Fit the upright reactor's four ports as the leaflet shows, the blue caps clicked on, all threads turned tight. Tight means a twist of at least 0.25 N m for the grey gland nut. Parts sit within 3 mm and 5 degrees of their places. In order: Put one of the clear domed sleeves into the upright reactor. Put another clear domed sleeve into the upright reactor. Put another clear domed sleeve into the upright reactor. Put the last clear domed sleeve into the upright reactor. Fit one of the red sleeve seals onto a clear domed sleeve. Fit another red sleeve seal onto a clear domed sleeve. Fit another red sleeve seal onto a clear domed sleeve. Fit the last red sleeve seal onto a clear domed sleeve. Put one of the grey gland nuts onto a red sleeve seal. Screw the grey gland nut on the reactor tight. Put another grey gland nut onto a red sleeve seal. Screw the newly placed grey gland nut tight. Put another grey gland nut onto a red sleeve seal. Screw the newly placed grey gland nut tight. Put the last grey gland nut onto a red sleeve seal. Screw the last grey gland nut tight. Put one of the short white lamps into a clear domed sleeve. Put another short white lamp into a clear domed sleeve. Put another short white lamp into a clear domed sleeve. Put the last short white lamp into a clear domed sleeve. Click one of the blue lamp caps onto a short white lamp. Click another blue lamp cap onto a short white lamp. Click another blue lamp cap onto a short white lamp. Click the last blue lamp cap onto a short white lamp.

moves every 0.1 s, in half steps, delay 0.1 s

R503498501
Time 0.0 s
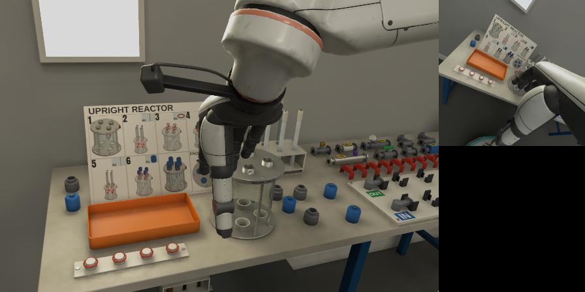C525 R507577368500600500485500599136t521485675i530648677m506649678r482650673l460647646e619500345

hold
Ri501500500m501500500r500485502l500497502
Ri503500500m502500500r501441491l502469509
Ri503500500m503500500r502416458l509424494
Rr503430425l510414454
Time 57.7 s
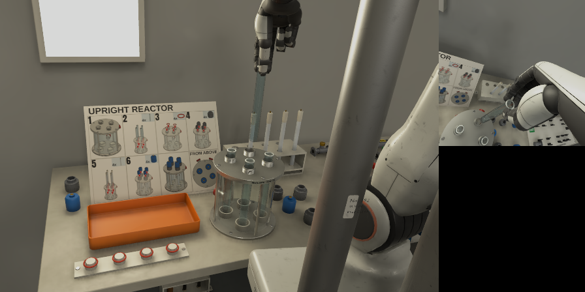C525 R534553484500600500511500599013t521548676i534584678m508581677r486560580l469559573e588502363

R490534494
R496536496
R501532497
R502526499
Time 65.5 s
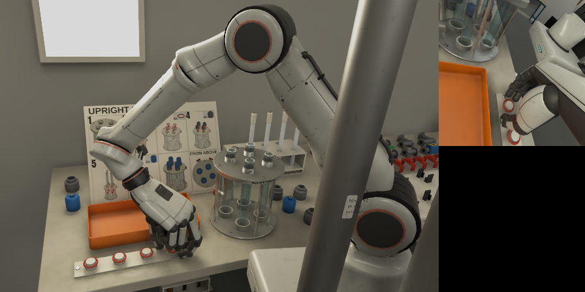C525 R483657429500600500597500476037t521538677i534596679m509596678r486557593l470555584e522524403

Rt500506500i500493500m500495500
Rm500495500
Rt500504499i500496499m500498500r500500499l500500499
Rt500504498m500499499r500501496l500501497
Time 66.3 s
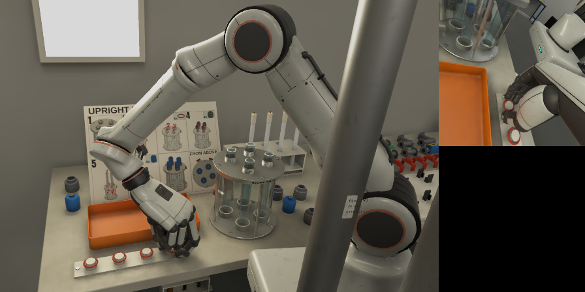C525 R483657429500600500597500476026t521543677i534590679m509590678r486557589l470556580e522524403

R502496499i500496499m500499500r499501498
R502478499
R502456499
R503432501500498500500
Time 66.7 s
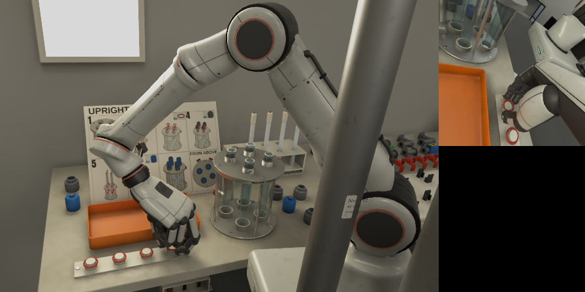C525 R483652429500600500597500476024t521544676i534589678m509590678r486558587l469556579e524522402

R503414501
R503404501500498500500t500501500
R504400504r500500501l501500501
R512402512501496497500
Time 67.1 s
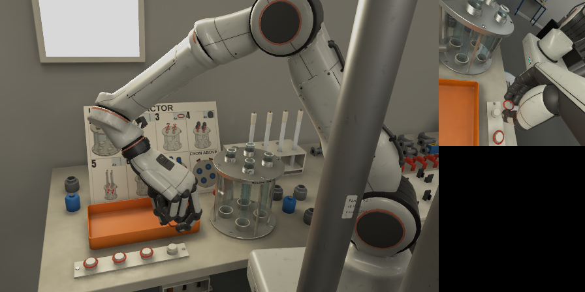C525 R484635429499600500597501477022t522546676i534588678m509589678r486558587l469556579e531516399

R522408522501496497500i500499500r500500502l501500502
R536416536501496497500r500500502
R548428548l500500502
R558444558499498498500r500500502
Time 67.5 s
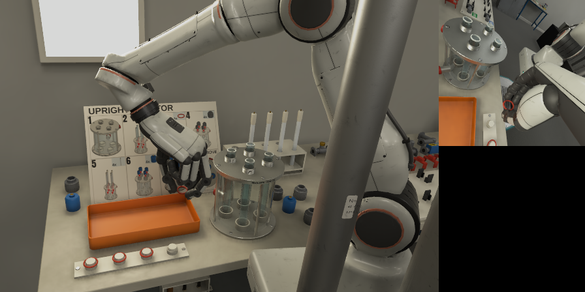C525 R491614437499600500598501480022t522545676i534588678m509589678r486558589l470556581e543509397

R565456564501496497500
R569462566t500501500
R568464569501498497500r500499501
R568464569501498497500l501499501
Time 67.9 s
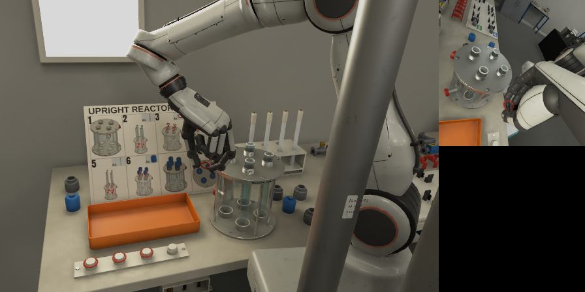C525 R505605451499600499598501483022t522545677i534588678m509589678r486558591l469556582e552506398

R567464567501496497500
R567464567
R567464567504498498500
R569464566504496498500
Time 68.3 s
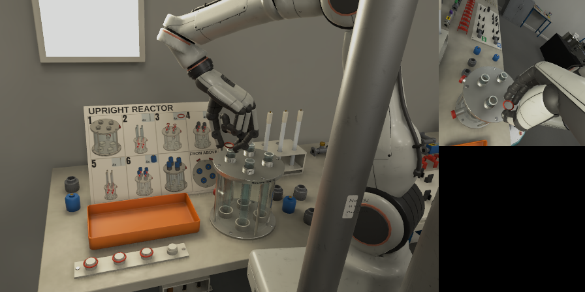C525 R519597466499600499599501485022t522545677i534588678m509589678r486557591l470555583e558504398

R564472562
R556494555501498497500
R544516543501496497500
R526532525
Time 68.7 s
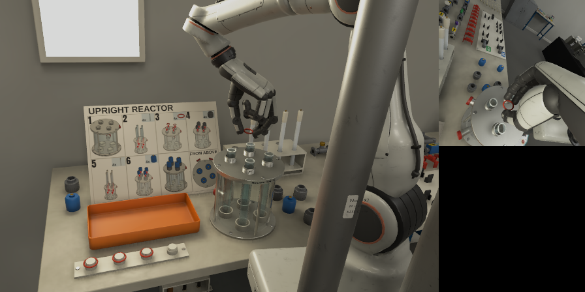C525 R530595478499600499599501488022t522545677i534588678m509589678r486557591l470555583e561504401

R511532508
R504520500
hold
hold
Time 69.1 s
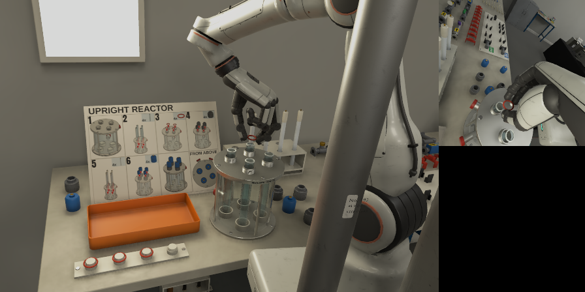C525 R532600479500600499599500488022t522545677i534588678m509589678r486557591l470555583e560505402

hold
R500512509
R500524518
R502526517
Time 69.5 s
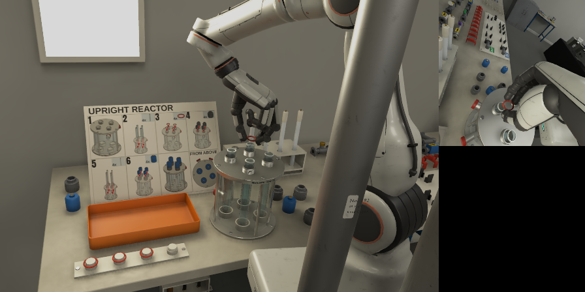C525 R531603481500600500599500488022t522545677i534588678m509589678r486557591l470555583e559506404

R502520508
R503510501
hold
hold
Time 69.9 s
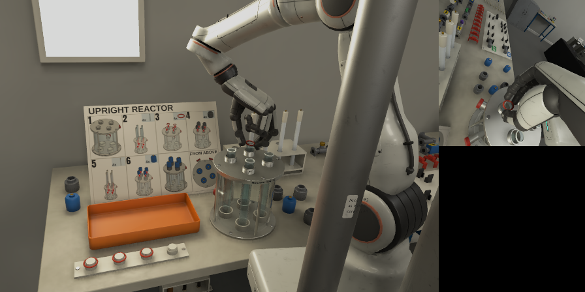C525 R531606483500600499599500488022t522545677i534588678m509589678r486557591l470555583e558506406

hold
R504496498
hold
hold
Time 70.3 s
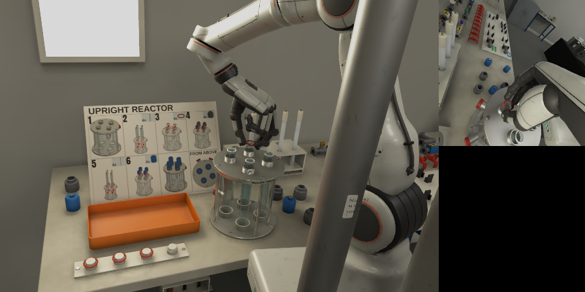C525 R532605483500600500599500488022t522545677i534588678m509589678r486557591l470555583e558506405

R501498497
R501500497
hold
R504500498
hold
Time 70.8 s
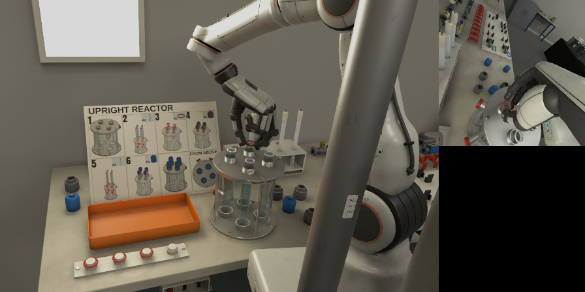C525 R531606482500600500599500488022t522545677i534588678m509589678r486557591l470555583e558506405

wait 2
Rt500501500i499500500
Rt500501500i500499500
Rt500499500i500501500m500501500
Rt500498500i500502500m500502500
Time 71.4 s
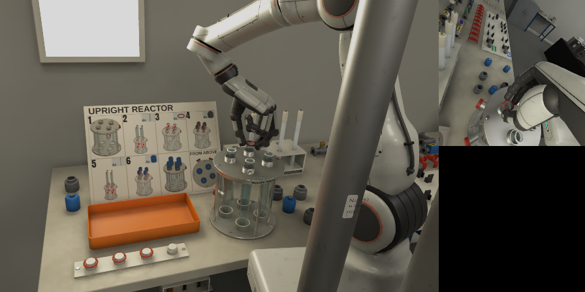C525 R532606482500600500599500488022t521545677i534588678m509589678r486557591l470555583e558506405

Rt500497500i500503500m500503500
Rt500497500i500503500m500504500
Rt500493500i500507500m500506500r500500501l500500501
Rm500504500r500500502
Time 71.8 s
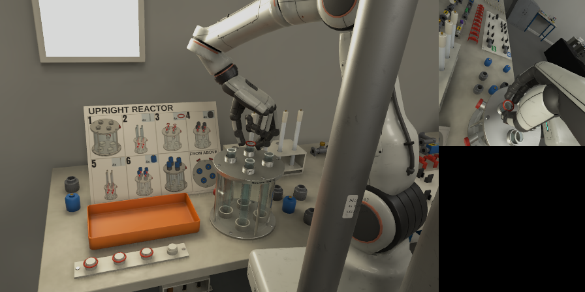C525 R532606482500600500599500488028t521542677i534591678m509592678r486557591l470555583e558506405

Rl500500502
hold
hold
hold
R502488499
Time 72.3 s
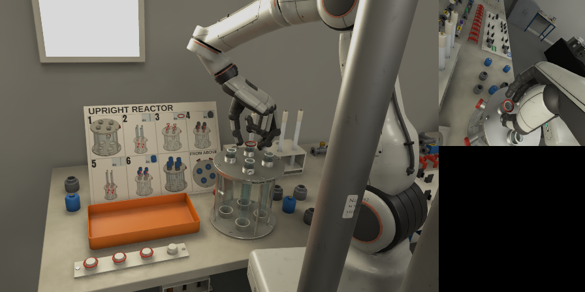C525 R532606482500600500599500488039t521537677i534597678m509596678r486557593l469555585e558506405

R502478499t500504500i500496500m500498501
R501476497502500499500t500506500i500494500m500496501
R499482498t500506500i500494500m500495500
R500490500501500497500t500505500i500494500m500494500
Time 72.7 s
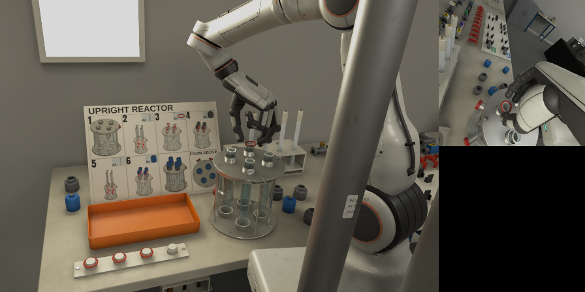C525 R531602482500600500599500488033t521540677i534594678m509594678r486557593l469555585e559506404

Rt500504500i500494500m500494500
Rt500504500i500494500m500495500
Rt500505500i500494500m500494500
Rt500505500i500494500m500494500
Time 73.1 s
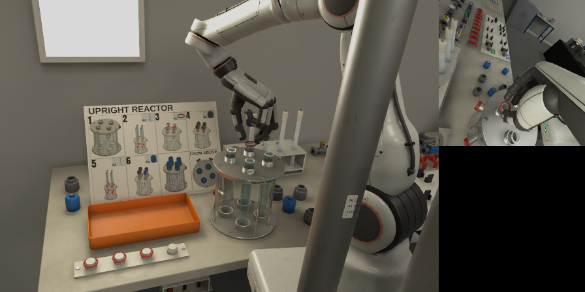C525 R531601483502600501599498488020t521545677i534586678m509587678r486557593l469555585e558506405

R503500496t500505500i500494500m500494500
Rt500505500m500495500
R502500499t500502499i500497499m500498499
Rt500506498i499497498m500496498r500500498l501500498
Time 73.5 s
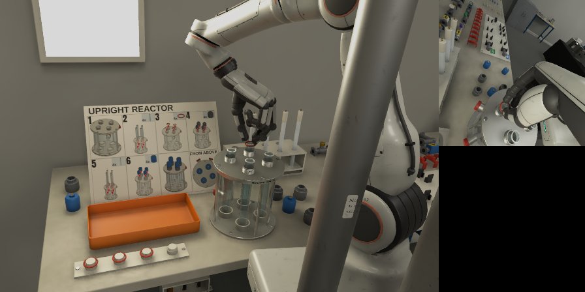C525 R531601482502600501599498488005t522552677i534579679m509579678r486557593l469555585e558506404

Rt500502500i500501500m500500499r500500501l501500500
R504500498m500500501r500500501
R504502498i500502501m500501501
R502504499
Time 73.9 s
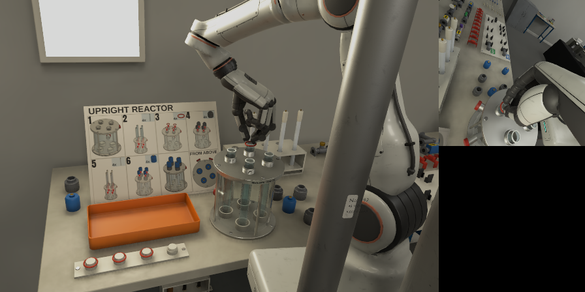C525 R531602482502600500599498488003t522555677i534579678m509579678r486557594l470555584e558506405

R502506499
R502508499
R504510498
R501512497
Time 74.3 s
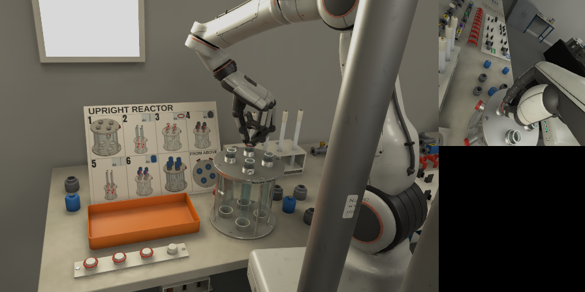C525 R531603483502600501599498488002t522555677i533578678m509578678r486557594l470555585e558506405

R501516497499500498500
R502516499499500494500i501500500m500501501
R500516500498500492500t499500500
R499516498498500492500i501501500m500503502
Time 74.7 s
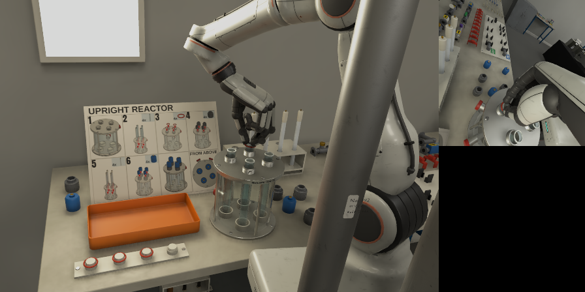C525 R531604483505600501599496488002t522554677i534578678m509577676r486557594l470555585e556507406

R499514498498500492500
R502504499499500494500m501504503
R502496499m501504503
R502490499499500498500t500498500
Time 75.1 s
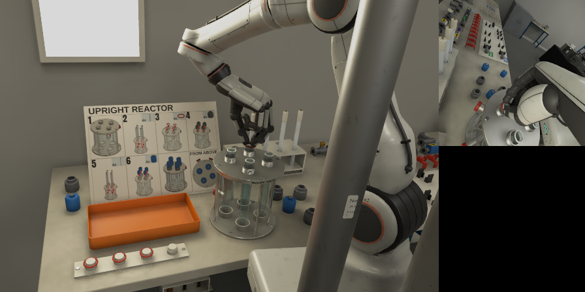C525 R531604482509600500599491488002t521555676i534579678m509577677r486557594l470555585e555508408

R502486499498500496500t500496500i499503500m500506502
R503486501496500500500t500493500i499506500m500506499
R504492503491500504500m500504499
R505496502493500504500t500497500
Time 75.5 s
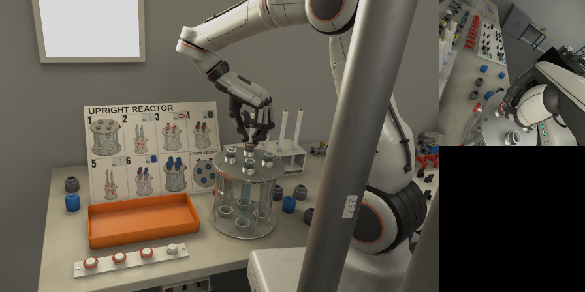C525 R531602482510599498599489488010t521551676i533581678m509584679r486557594l470555585e554508408

R504500500
hold
hold
hold
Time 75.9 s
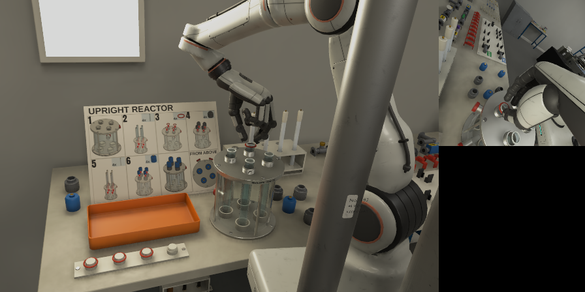C525 R531602483509599494599490489016t521548676i533585678m509585678r486557594l470555585e554509409

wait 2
R501504497
R501508497502500499500
R502510499
R502508499
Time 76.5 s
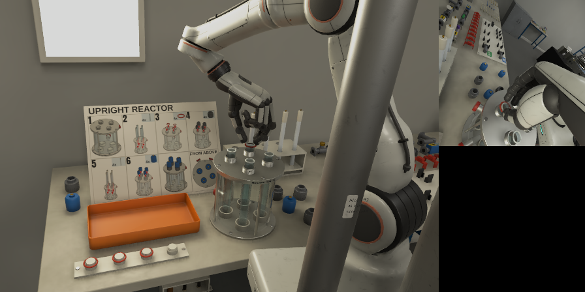C525 R531603483510599495599490489016t521548676i533585678m509585678r486557594l470555585e554509409

R504508498
R504506498
R504508498
R502510499
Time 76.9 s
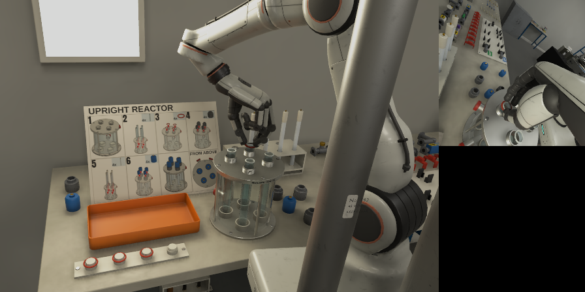C525 R531605483510599495599490489016t521548676i533585678m509585678r486557594l470555585e554509410

R502512499
R504512498t501500500m499499499
R504514498
R504518498
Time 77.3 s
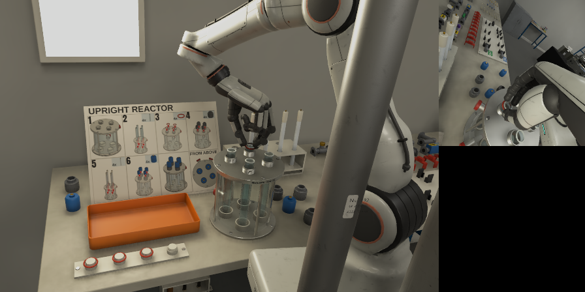C525 R531606483510599496599490489016t521548676i533585678m509585678r486557594l470555585e553509410

R504518498i501499500
R504518498t501504499i500498499r500500499
R502518499t501507498i499496499r500500497l500501497
R502518499r500500496
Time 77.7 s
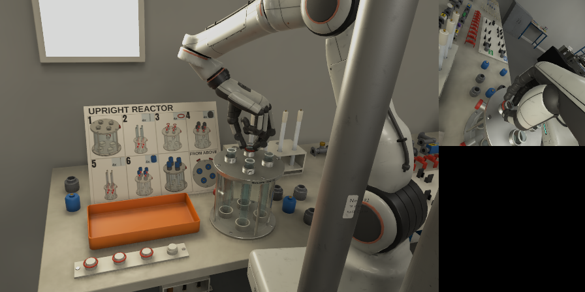C525 R531608483510599496599490489017t521548676i534586678m508585677r486557593l470556584e553509410

Rt501506499m501498500r500500496l500500496
Rr500501497l500500498
hold
Rl501501499
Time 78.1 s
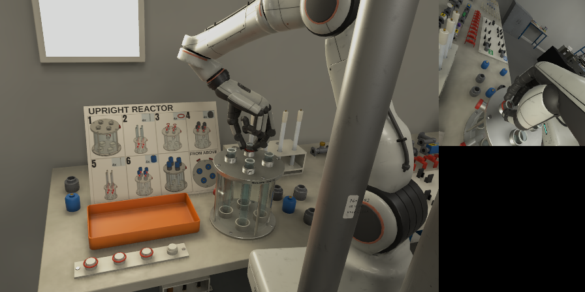C525 R531608483510599496599490489017t521548676i534586678m509585676r486558589l469556580e553510411

Rt501505499i500497499
R502510499t500502500i500499500m500499500l500499500
R504506498501498502500t500499500i500501500m500501500l500499501
R504502498501496502500t500499500i500502500
R502500499500496500500t500498500i500502500m500503501
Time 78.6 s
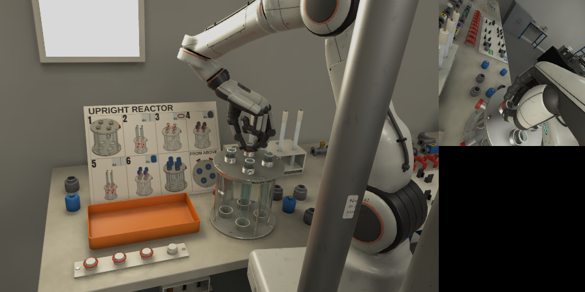C525 R531608483509599496599490490018t521546677i534587678m509585676r486558588l469556580e553509410

R502498499t500497500i500503500m500504501
R504496498501498502500t500493500i499506500m500507501r500499501
R504484498503498505500t500490500i499509500m500513501r500500503l500500502
R505470497505500511500i500507500r500500503
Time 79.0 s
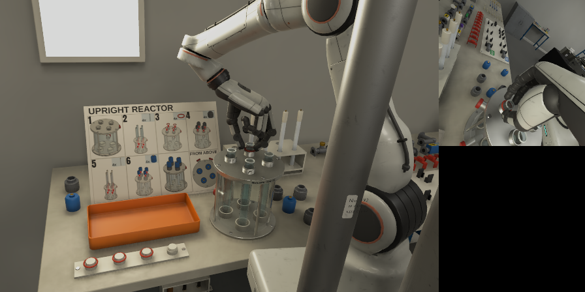C525 R531608483509600496599491491026t521543677i534590678m509590677r486558589l469556580e554509409

R505466497506500513500t500496500m500504501r500500503l501500503
R505470497505500511500r500500503l501500502
R504482498504500507500m500498500r500499502
Rl500500501
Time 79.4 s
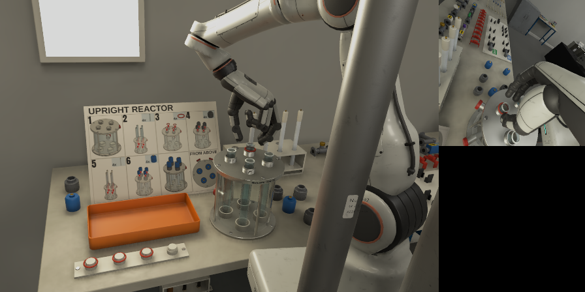C525 R531602483501600500600499491041t521536677i534597678m509598678r486558592l470556584e559506404

hold
hold
R502478499500502500500t501498500i500502500m500502500
R498456496500504500500
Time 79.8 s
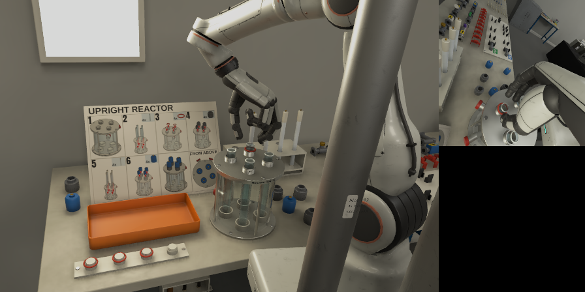C525 R531601483500600500600500491041t521536677i534597678m509598678r486557594l470556584e559505403

R487442487500510500500
R471440477500514500500
R453466463498514501500
R436500452498514501500
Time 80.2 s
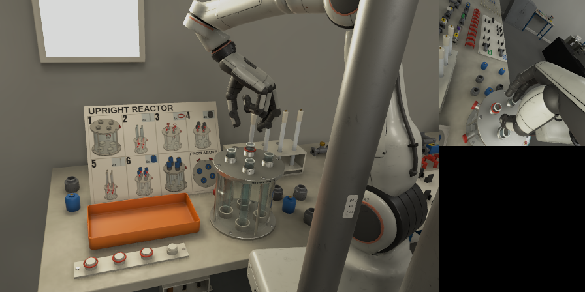C525 R526588479500600501599501483044t522534677i534599678m509599678r486557594l470556585e558505402

R429530446499512498500
R429544446500512500500
R430548445499510503500
R430550445499510503500
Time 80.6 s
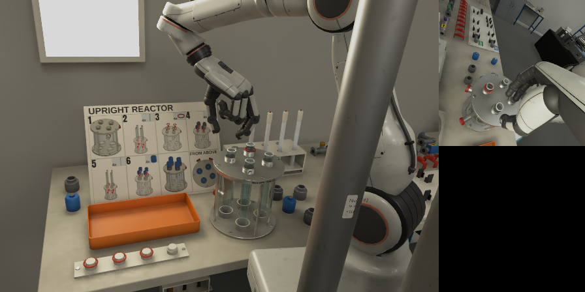C525 R513594469501600501597499475044t522534677i534599678m509600678r486557594l470556585e553507404

R431550447499510503500
R430550445497510504500
R430550445497510504500
R431548447499510503500
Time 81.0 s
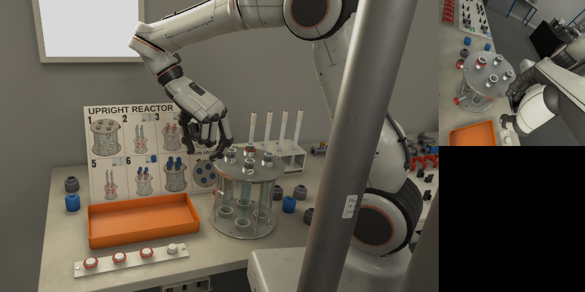C525 R495607456501600500594499466045t522534677i534599678m509600678r486557594l470556585e541513406

R429550446499512503500
R430550445499510503500
R431550447497510504500
R429548446498510505500
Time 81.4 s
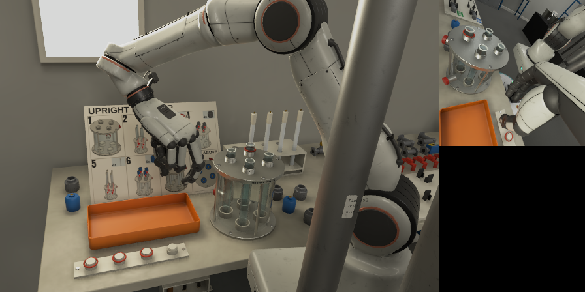C525 R481616446502600501591499460045t522534677i534599678m509600678r486557594l470556585e532518406

R431548447500510504500
R430548445499510503500
R429550446499510503500
R429550448500510504500
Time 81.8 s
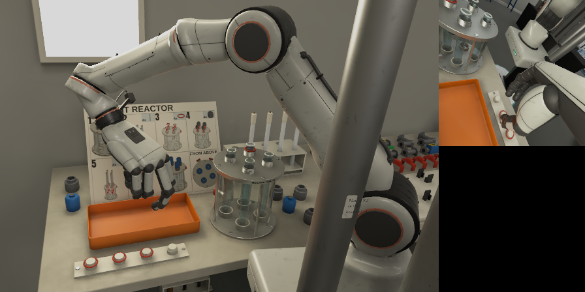C525 R463629433502600500587498451045t522534677i534599678m509600678r486557594l470556585e518529406

R431550447498510505500
R430548445498510505500
R432548449500510504500
R436544452500510504500
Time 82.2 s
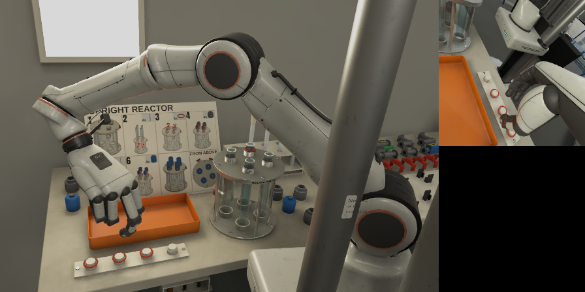C525 R450639422502600500584499445045t522534677i534599678m509600678r486557594l470556585e509538404

R452534461498508505500
R467524474497506504500
R485512487
R496504496
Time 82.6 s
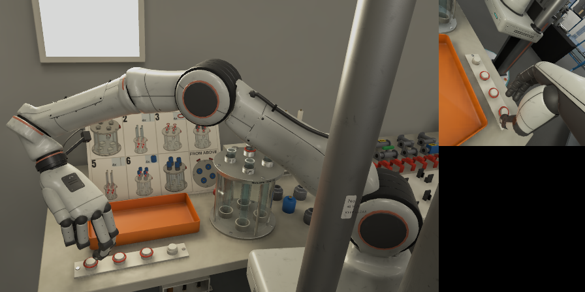C525 R438646414501600500580499440045t522534677i534599678m509600678r486557594l470556585e502549403

hold
hold
R502498499501500502500
hold
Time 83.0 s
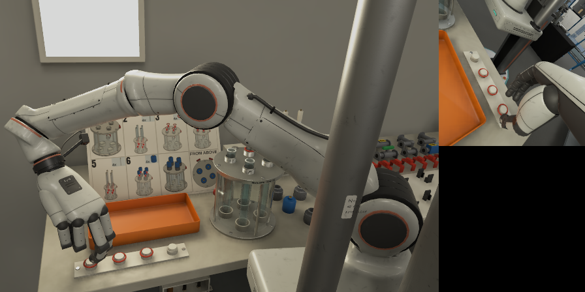C525 R438647414500600500580499440045t522534677i534599678m509600678r486557594l470556585e502550402

R502504499
R502516499
R501528497
R502534495
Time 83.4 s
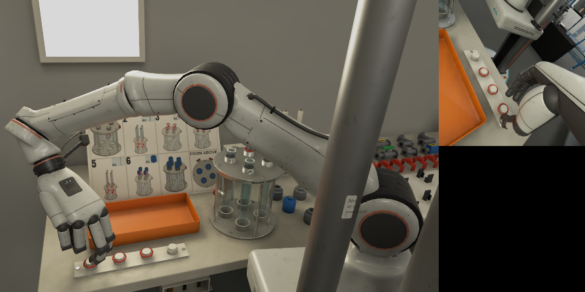C525 R437650413500600500580500440045t522534677i534599678m509600678r486557594l470556585e501551402

R502532495
R504526498
R503516501
R502506499
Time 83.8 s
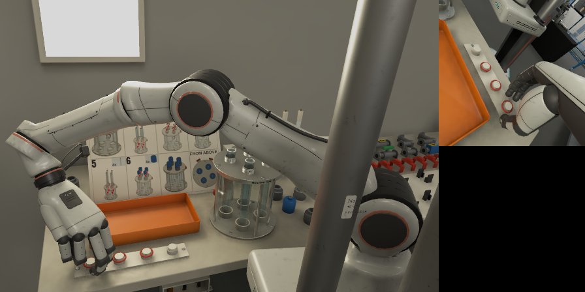C525 R437657413500600500580500440045t522534677i534599678m509600678r486557594l470556585e500553403

hold
hold
Rt500505500i500494500m500495500
Rm500490500
Rt500505500i500494500m500495500
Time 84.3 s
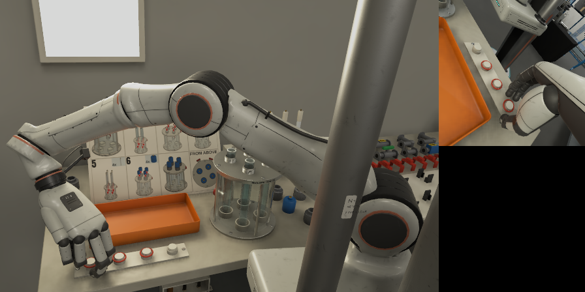C525 R437657413500600500580500440039t522536677i534596678m509597678r486557594l470556585e500553402

Rt500504500i500494500m500495500
Rt500504500
Rt499504500m500497500
Rt500502499i499498499l501500499
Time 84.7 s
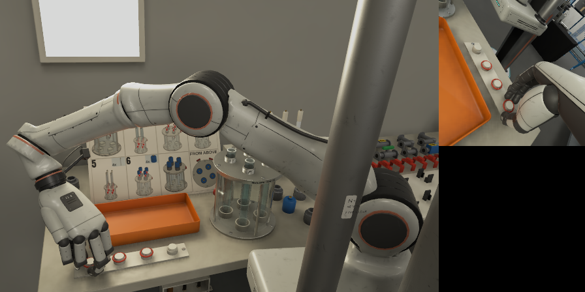C525 R437657413500600500580500440028t522541677i534590678m509590678r486557594l470556585e500553403

Rt500503499i499497499r500501497l501500497
Rt501504499i499496499m500498499r500500496l501500496
Rr500500496
Rr500501496l500501497
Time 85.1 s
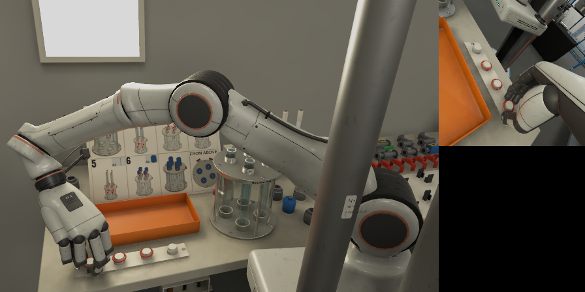C525 R437657413500600500580500440027t521541676i533589678m509589678r486557590l470556581e500553403

hold
hold
R502480499
R505460502
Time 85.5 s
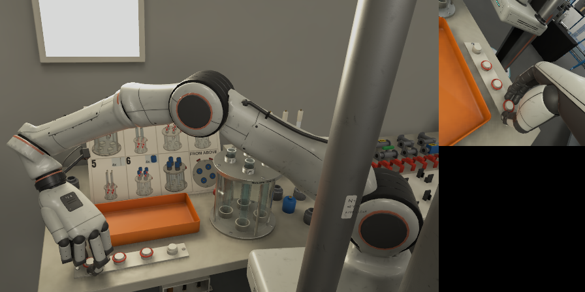C525 R437657413500600500580500440026t522541676i533589678m509589677r486558587l470557579e500553402

R520452508
R538454519i500498500r499501499l500500499
R557452530t500502500
R573448535
